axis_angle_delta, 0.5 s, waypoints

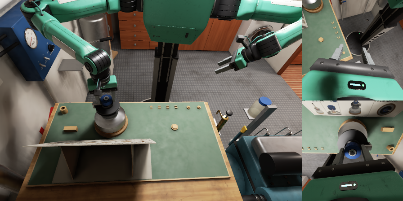R 508 -282 1109, 0 0 -100, 33 -94 0, 54. L 305 237 1196, -25 -60 -76, -92 38 1, 59. Base. Camera 980 -78 1685, -65 0 -76, -7 100 6

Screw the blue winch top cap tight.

right position: 0.0 0.0 -0.1; rotation: 0.00 0.01 -1.00 7.5; gripper: 4.2
left position: 0.0 0.0 0.0
base: 0.0 0.0 0.0
